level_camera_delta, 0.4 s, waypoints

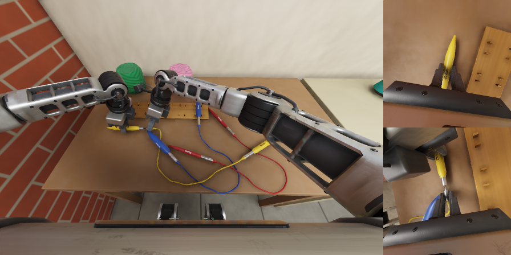R -169 423 312, -43 87 -24, 2 28 96, 11. L -276 426 311, -26 96 1, 2 0 100, 18. Base. Head 0 54. Camera 450, 0 81 59, 100 0 0

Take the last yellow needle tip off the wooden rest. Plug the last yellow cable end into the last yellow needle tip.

R483500500500500503489 L507500500500500497482 B500500500
